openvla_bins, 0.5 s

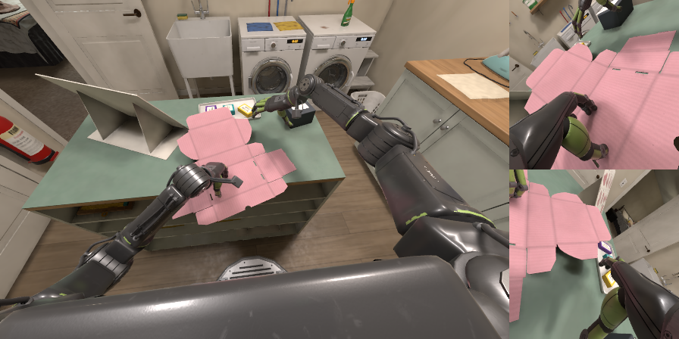R 72 -207 732, -3 40 91, -95 -30 10, 96, tips 15 -36 106, 24 126 110, 4 130 108, -12 131 105, -31 125 83. L -120 55 617, 2 58 82, -7 81 -58, 66, tips 13 -7 124, 24 -88 125, 6 -86 124, -10 -40 65, -21 -39 58. Base. Head -6 55. Camera 1403, 0 -57 -82

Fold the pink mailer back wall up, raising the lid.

155 178 85 119 147 168 255 128 128 128 127 129 127 128 128 128 128 128 128 128 128 128 128 128 128 128 128 128 182 128 128 128 128 128 128 128 128 128 128 128 128 128 128 128 128 128 128 128 128
